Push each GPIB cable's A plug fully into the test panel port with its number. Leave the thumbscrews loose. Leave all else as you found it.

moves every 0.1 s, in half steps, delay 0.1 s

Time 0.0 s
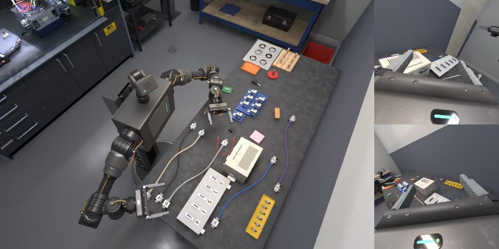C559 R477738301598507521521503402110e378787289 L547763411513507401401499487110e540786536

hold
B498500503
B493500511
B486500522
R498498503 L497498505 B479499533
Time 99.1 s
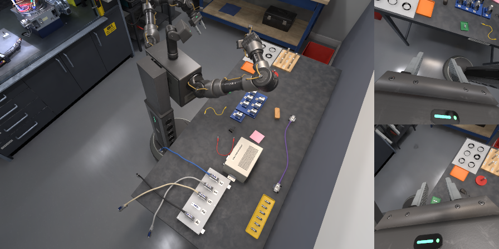C559 R588732546497570572599492512044e593694431 L528764628554576465447500415064e423716651

B552500491
B547500490
B541500490
B536500493
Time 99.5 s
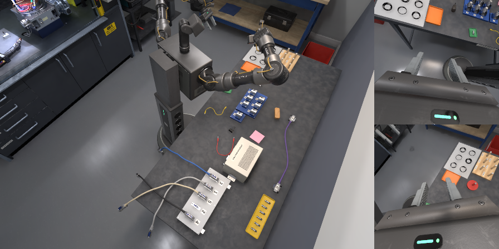C559 R606732556498570572599493509044e608694442 L548764640553576464444500417064e445716667

B531500493
B524500494
B517500496
B511500498
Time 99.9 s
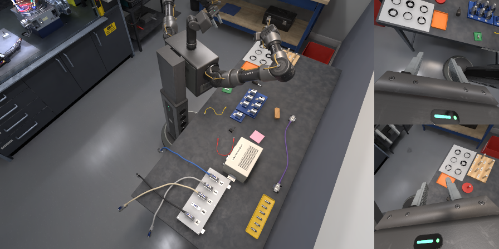C559 R616733562500570572599493508044e617694448 L560764646553576463443500418064e458716676

hold
B501500496
B500500490
B500500483
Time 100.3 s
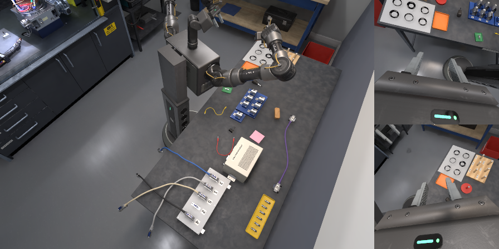C559 R617732562500570572599492507044e619694449 L562763647553576463442500418064e461716678

B500500476
B500500469
L502500497 B500500463
R499500497 B500500457
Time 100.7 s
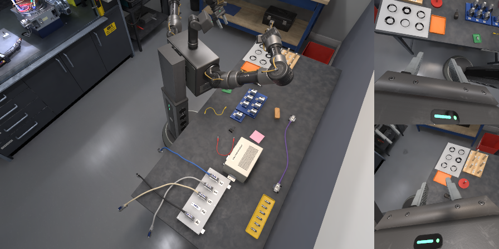C559 R620732553506570572600492500044e614694442 L571764642550576459437500423064e471716680

B500500452
B499500447
R501500498 B500500440
R499498497 B500500435
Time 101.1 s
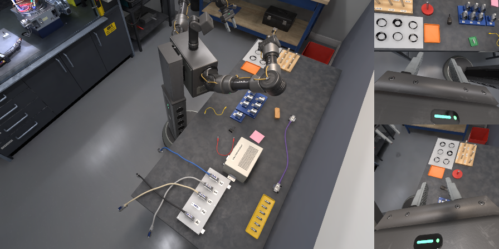C559 R623732534516570570599492485044e601695426 L587764629543576452426500433064e492716681

L501498498 B500500431
B500500427
B500500424
R498500499 B500500420
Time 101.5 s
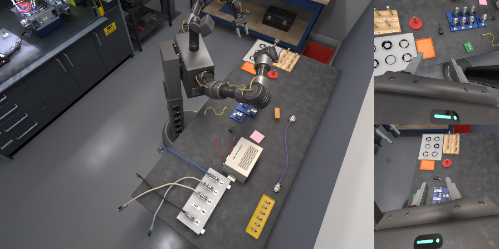C559 R622732508530570565593492465044e579695407 L606764608533576444414500449064e523716679

B500500418
B500500415
B500500414
B500500413
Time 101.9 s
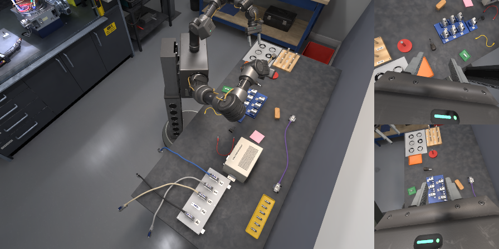C559 R613732478545570556582492444044e548695390 L623764579518576438404500472064e559716668

B500500412
B500500412
L498500499 B500500412
B500500414
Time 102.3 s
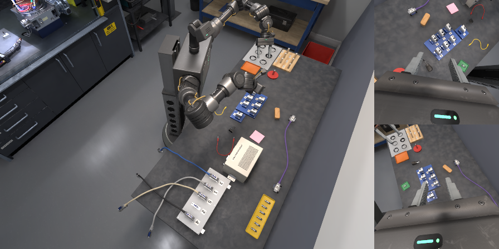C559 R597732449558570543565492425044e512695381 L632764545502576435400500497064e593716647

B500500415
B500500416
B500499419
B500499423
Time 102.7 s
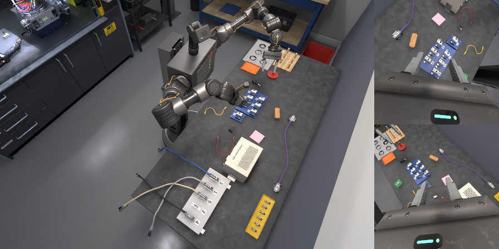C559 R575732427566570527545492411044e475695382 L632764510486576437402500522064e620716619

B500499425
B500499430
L501500503 B500499434
B499499440
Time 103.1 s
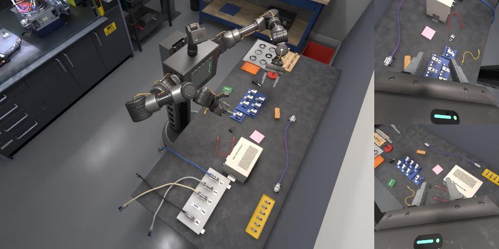C559 R552732412571570513525492403044e445695389 L626764482473576441409500542064e637716589

B499499445
B500499450
B500499455
R503500499 L502500501 B500499462
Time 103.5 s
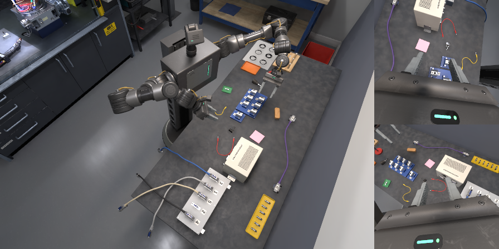C559 R533732405572569501509492401044e423695400 L617764462464576446417500556064e646716565

B500499469
B500499476
B500499482
R503500502 L503500502 B500499489
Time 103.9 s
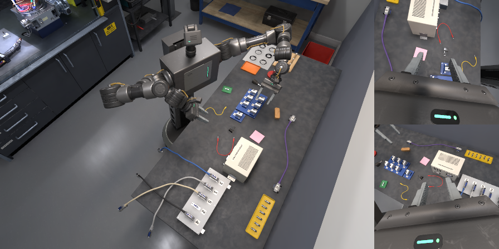C559 R523732401572570495501492400044e411695407 L611764452459576450422500563064e649716551

L502500501
R502500501
hold
hold
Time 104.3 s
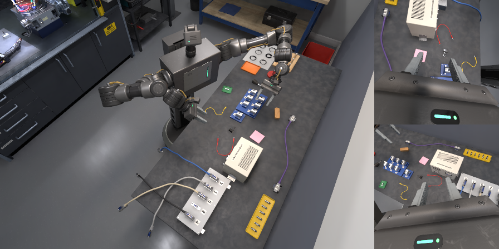C559 R522732401572570494499492400044e409694409 L611764450459576450423500564064e649716548

hold
hold
hold
hold
R500482512498494499500 L520512506 B500500500
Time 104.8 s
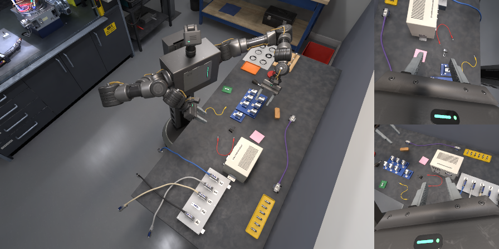C559 R522732401572570494499492400044e409694409 L611764450459576450423500564064e649716548

R496462524496486495500 L544526512
R494440539493478493500 L571542520500498500500
R494428549493472493500 L586552525
R494418556491468492500e493496507 L593556525500498500500
